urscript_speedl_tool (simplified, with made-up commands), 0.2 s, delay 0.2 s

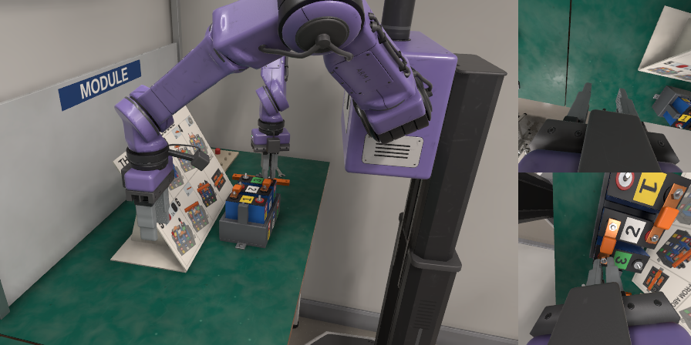R 40 499 1026, -1 100 0, -98 -1 -18, 10. L -177 422 640, 0 100 0, 18 0 98, 46. Base. Camera 1435, 1 44 90, 100 -3 0

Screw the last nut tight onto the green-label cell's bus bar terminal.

right: speedl(in_tool([0.005, -0.021, 0.001, -0.03, -0.02, 2.10]), a=5)
right: rq_move(235)
left: speedl(in_tool([0.000, 0.000, 0.000, 0.00, 0.00, 0.00]), a=5)
left: rq_move(131)
set_base([0.000, 0.000, 0.00])
